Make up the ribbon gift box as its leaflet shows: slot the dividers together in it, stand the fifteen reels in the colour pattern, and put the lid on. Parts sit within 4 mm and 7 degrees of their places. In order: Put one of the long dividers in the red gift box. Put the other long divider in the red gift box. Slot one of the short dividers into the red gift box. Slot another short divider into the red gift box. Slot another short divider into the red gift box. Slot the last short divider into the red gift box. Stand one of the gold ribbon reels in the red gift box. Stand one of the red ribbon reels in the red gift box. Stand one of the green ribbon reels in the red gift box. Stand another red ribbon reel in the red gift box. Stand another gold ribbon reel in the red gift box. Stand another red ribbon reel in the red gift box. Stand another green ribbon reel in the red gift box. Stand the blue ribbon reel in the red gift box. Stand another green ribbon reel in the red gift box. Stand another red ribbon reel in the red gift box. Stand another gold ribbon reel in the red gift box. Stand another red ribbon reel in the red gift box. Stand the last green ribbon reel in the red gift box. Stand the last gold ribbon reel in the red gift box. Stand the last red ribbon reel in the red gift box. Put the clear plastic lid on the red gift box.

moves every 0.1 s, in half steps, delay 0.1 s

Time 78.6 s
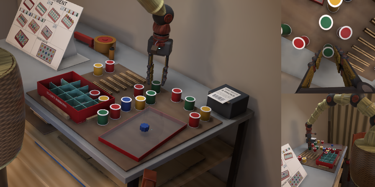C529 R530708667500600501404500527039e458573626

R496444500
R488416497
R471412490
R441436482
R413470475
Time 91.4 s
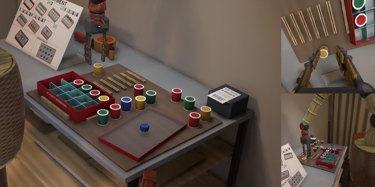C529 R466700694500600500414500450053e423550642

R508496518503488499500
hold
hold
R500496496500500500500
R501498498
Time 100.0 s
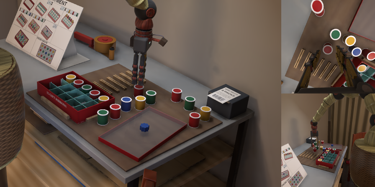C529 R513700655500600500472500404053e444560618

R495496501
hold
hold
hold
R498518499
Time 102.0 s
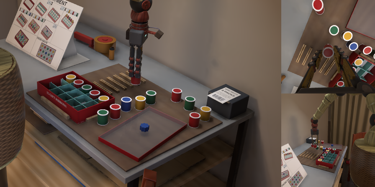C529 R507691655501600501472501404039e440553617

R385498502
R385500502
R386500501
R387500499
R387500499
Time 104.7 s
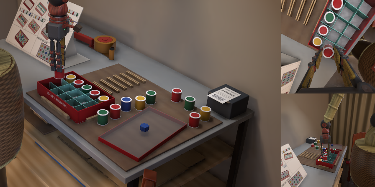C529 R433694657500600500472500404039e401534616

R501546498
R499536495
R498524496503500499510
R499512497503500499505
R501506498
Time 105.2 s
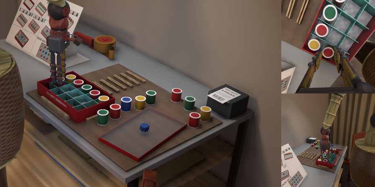C529 R433707657500600500472500404039e406542623

hold
R499500497
hold
hold
hold
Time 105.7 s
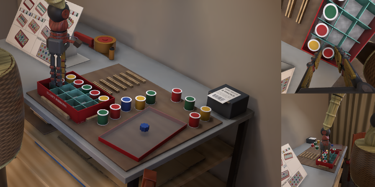C529 R433708657500600501472501404044e406543623

hold
R503470495500498500509
R510446487
R532446461
R555468433
R570486420500498500500
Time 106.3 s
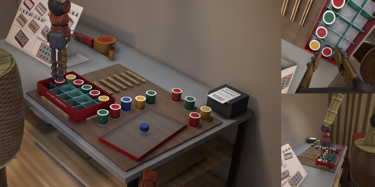C529 R436700654500600501473501404045e405537617

R573496418
R571500419498498499500
R569502417498498499500
R570500416498498499500
R570500416498498499500
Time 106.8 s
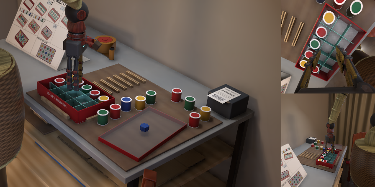C529 R454699633499600502475501403053e415537606

R572500417
R571500419497498498500
R568500419
R562502425498498496500
R548500442499498497500
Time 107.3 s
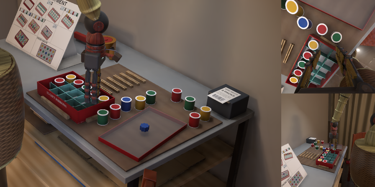C529 R473700611499600501477501403053e425539595

R531498463
R516498481
hold
hold
hold
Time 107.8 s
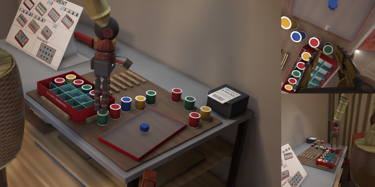C529 R481700602500600501478501403053e429541590

hold
hold
R497496501
hold
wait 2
R496518500
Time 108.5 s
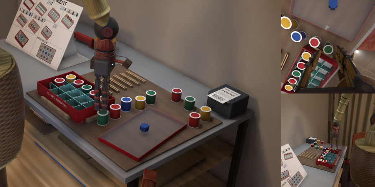C529 R481700602500600501478501403053e429541590

R496536500498500499477
R496538500
R499526502
R496512500
hold
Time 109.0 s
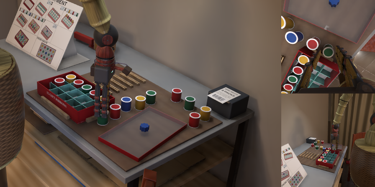C529 R481708602500600500478500403049e433546591

R497496498
hold
hold
hold
R497470501e483490497
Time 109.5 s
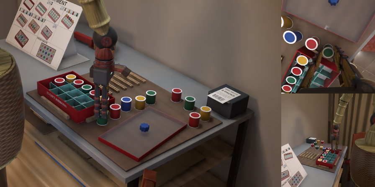C529 R481709602501600500478500403039e434546591

R497444501500498500500
R490420506500496500500
R481416517500494500500
R462438541499494502500
R445470563501492503500
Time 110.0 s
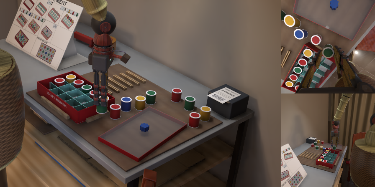C529 R479694604502600500480501402039e423537590

R435492576501492503500
R431500578502492501500
R430502577502492501500
R429502574502492501500
R431500575502492501500
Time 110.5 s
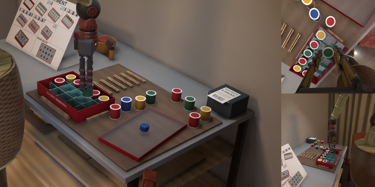C529 R463691623501600499487500401039e414532599

R431502575503492502500
R434502573503494502500
R440502567501494503500
R455500550501494503500
R469500533
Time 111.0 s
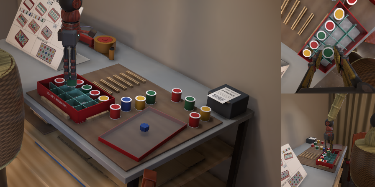C529 R446692642501600499493499400039e406532609

R485498514
hold
R499498497
hold
hold
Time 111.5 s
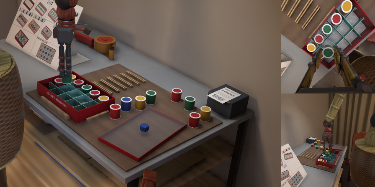C529 R442692647500600500495500400039e405532611

hold
hold
R501496498
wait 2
R499498497
hold
R499512497
R501536498
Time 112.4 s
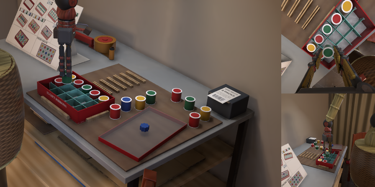C529 R442693647500600500495500400039e405532611

R501552498
R501552498
R499542497
R499530497
R499518497501498498510
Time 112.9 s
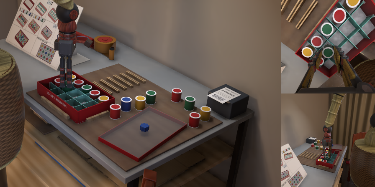C529 R442706647500600500495500400039e411540617

R499510497501498498505
R498504499
hold
hold
hold
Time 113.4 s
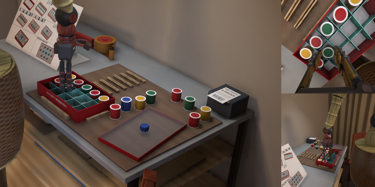C529 R442708647500600500496500400044e412543618

hold
hold
hold
R505470496502502501509
R514446492
R547448483500504500500
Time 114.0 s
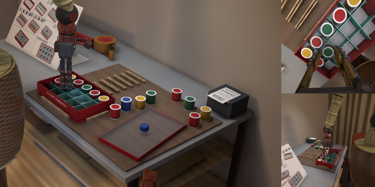C529 R443704647500600501495501400044e412541617

R577468471500506500500
R601486466500508500500
R606498465499510502500
R604502465498510499500
R602500464498508499500
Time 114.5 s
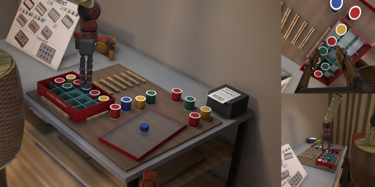C529 R465699640499600501488501401053e419539610

R600498463499508497500
R602500464499508497500
R598500467499508497500
R592500470498508499500
R569500478499506497500
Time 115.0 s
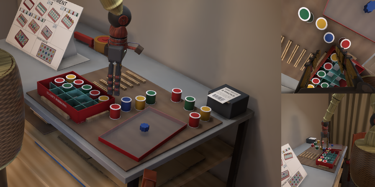C529 R493700630499600501481501402053e434546605

R544498484499504497500
R518496492
hold
hold
hold
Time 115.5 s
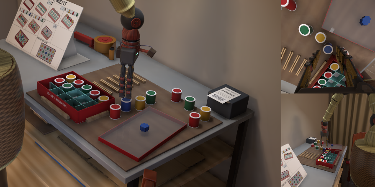C529 R501700628500600501478501402053e439549604

hold
hold
R496496500
hold
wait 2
R497518501
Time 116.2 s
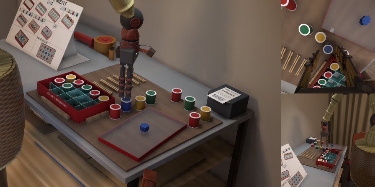C529 R501700628500600501478501402053e439549604

R497536501500502500477
R496540500
R497526501
R496512500
hold
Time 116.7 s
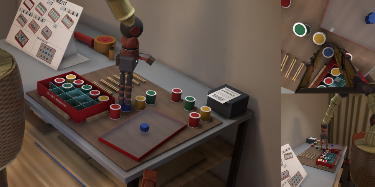C529 R501708628500600500477500403045e443554605

hold
hold
hold
hold
R498470499
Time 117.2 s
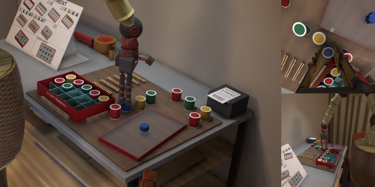C529 R501708628500600501477501403039e443555605

R496440500500498500500
R487416502501496498500
R467416504500492500500
R438440510499490502500
R410474515499492502500
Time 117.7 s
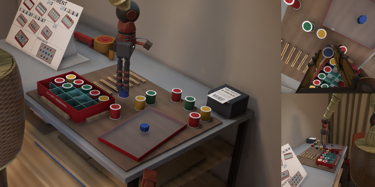C529 R497692629501600501482501402039e435544603

R397496518499492502500
R395500517499492502500
R395500517499492502500
R395502517502490501500
R399502518502490501500
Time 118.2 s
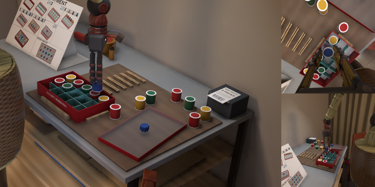C529 R470691634501600500489500401039e420535605

R406502515501492503500
R429500510501494503500
R455500506
R477498503
R493498500
